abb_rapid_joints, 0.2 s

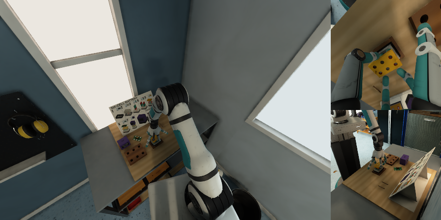R joints -14 45 105 0 30 -9, 553 129 896, -1 0 -100, 92 39 -1, 59, tips 0 -38 146, 102 -33 139, 22 30 146, -22 30 146, -102 -33 138. Torso joints 790. Base. Camera 23 169 1739, 69 -17 -70, -23 -97 0
MoveAbsJ [-14.4,44.7,105.5,0.5,30.5,-9.1], vmax, fine, tool0;
g_MoveTo 59.3;
Set_thumb [0.0,-37.9,146.4];
Set_index [101.5,-32.8,138.6];
Set_middle [21.9,30.3,146.1];
Set_ring [-22.2,30.2,145.9];
Set_little [-102.2,-33.0,138.3];
Set_torso [789.6];
Set_base [0.0,0.0,0.0];

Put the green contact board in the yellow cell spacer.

MoveAbsJ [-14.6,41.0,106.5,0.4,33.3,-6.9], vmax, fine, tool0;
g_MoveTo 52.7;
Set_thumb [0.0,-32.9,146.4];
Set_index [112.4,-36.7,128.9];
Set_middle [18.9,26.3,146.1];
Set_ring [-19.2,26.2,145.9];
Set_little [-112.3,-36.9,128.9];
